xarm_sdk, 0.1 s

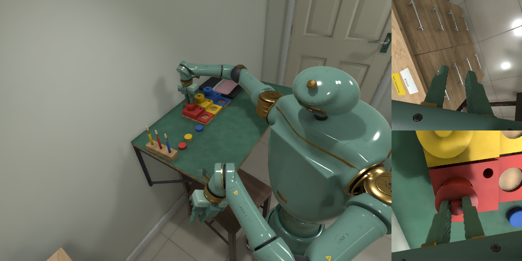R 272 -702 1045, 1 0 -100, -58 81 0, 17. L 516 7 1069, 50 -6 -86, -86 11 -50, 25. Base. Camera 590 390 1782, -22 -73 -65, -92 38 -12
right.set_servo_cartesian([272.3, -701.8, 1045.5, -179.9, 0.4, -144.4])
right.set_gripper_position(131)
left.set_servo_cartesian([515.8, 6.7, 1068.5, -149.8, 0.0, -97.2])
left.set_gripper_position(197)
base.move(0.0, 0.0, 0.0)

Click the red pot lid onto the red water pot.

right.set_servo_cartesian([272.8, -702.1, 1044.9, -180.0, 0.3, -144.4])
right.set_gripper_position(239)
left.set_servo_cartesian([515.7, 6.4, 1068.5, -149.8, 0.0, -97.2])
base.move(0.1, 0.0, 0.0)
